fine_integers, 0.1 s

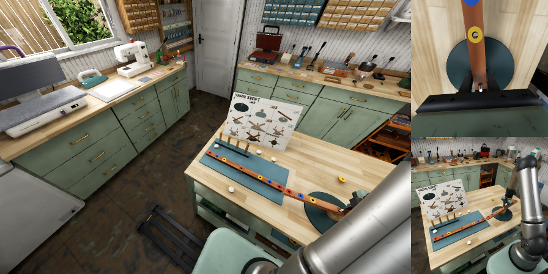R 451 -262 72, 0 0 -100, -99 -13 0, 30. Base. Camera 2 190 727, 59 34 -73, 50 -87 0
45069,-26167,7218,-23539,20759,46,2954,0,0,0

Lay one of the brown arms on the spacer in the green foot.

45069,-26168,6918,-23528,20755,54,0,-1,-16,0
